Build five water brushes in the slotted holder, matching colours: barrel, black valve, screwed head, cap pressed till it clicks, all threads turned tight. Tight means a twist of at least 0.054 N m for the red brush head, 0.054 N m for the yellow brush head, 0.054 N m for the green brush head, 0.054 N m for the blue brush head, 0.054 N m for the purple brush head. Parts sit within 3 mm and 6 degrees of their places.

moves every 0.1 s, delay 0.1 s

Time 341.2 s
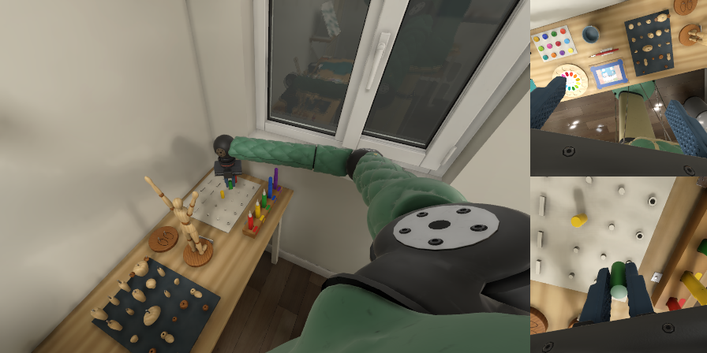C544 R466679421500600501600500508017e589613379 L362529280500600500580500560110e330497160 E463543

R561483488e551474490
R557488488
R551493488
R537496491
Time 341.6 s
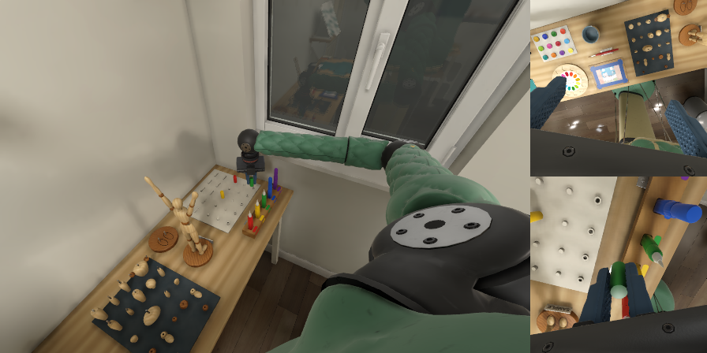C544 R489673416500600500600500508017e610602373 L362529281500600500580500560110e330497160 E463543

R522497494
R510498497
R503499498
hold
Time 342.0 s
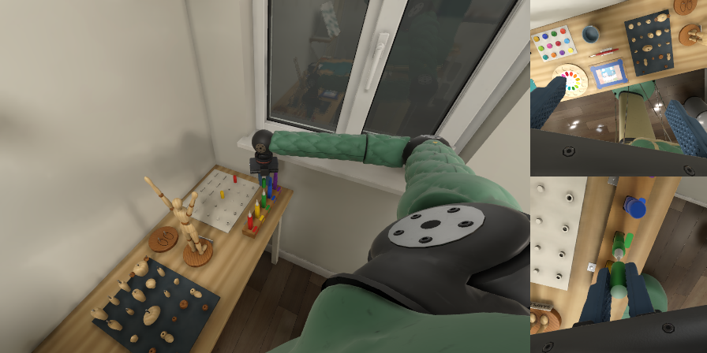C544 R497673415500600500600500508017e615599372 L361529281500600500580500560110e329497161 E463543

hold
hold
hold
R500498498
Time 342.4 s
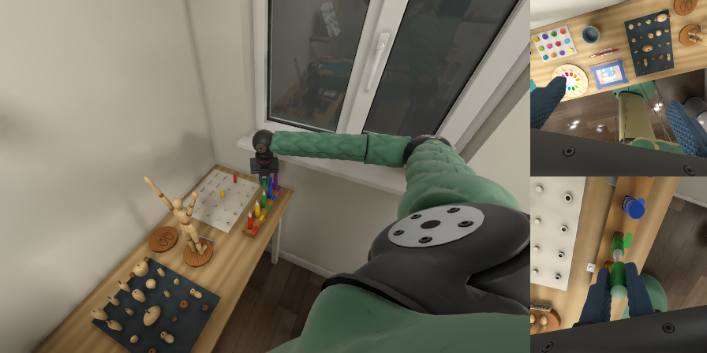C544 R498673415500600500600500508017e616599371 L362529281500600500580500560110e330497160 E463543

R500498497
R499498498
hold
R500498499
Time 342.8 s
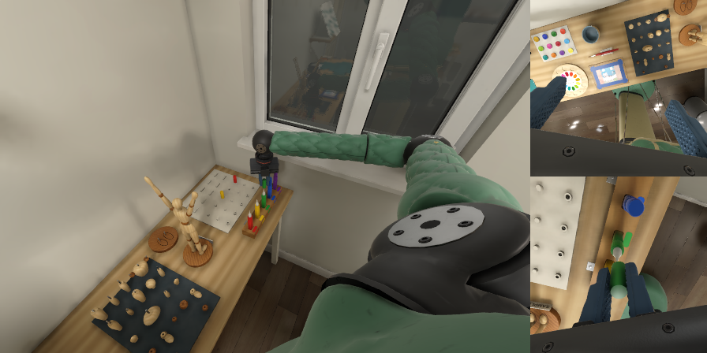C544 R497673414500600500600500508017e615599372 L362529281500600500580500560110e330497160 E463543

hold
R500501499
R499505499
R499510499
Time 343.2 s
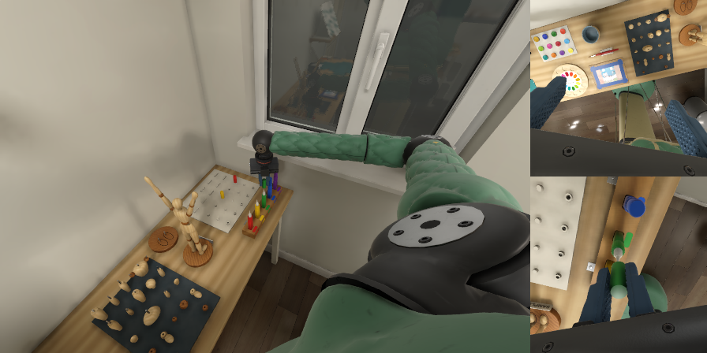C544 R497674414500600500600500508017e615600372 L362529281500600500580500560110e330497160 E463543

R499514499
R499517499
R500518499
R501518499
